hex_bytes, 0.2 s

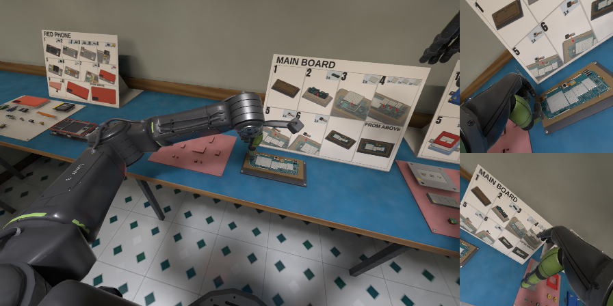R 384 116 340, 0 100 0, 27 0 96, 96, tips 15 -12 123, 21 106 124, 4 106 125, -13 107 122, -28 104 102. L 76 391 415, 1 100 0, -26 1 -97, 4, tips 17 -33 106, 18 -61 108, 6 -44 74, -10 -40 66, -21 -39 60. Base. Head 16 44. Camera 442, 0 70 72, 100 0 0

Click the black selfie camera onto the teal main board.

8008008008008008000008008008008008008008008008008008008008008008007CE8087DE800800800F54800800800800800800800800800800800800800800800800800800800800
